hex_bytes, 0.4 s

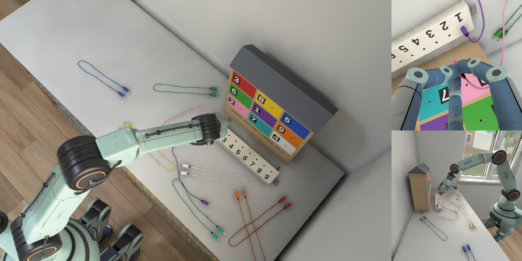R 96 1135 488, 23 88 42, 8 -44 89, 1, tips 0 -4 143, 10 3 145, -11 3 146. Base. Camera 1284, 1 92 38, 100 -1 0

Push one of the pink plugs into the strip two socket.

7EE768B465C3823AF4F908008008007F280C7F880E8007F3800800800
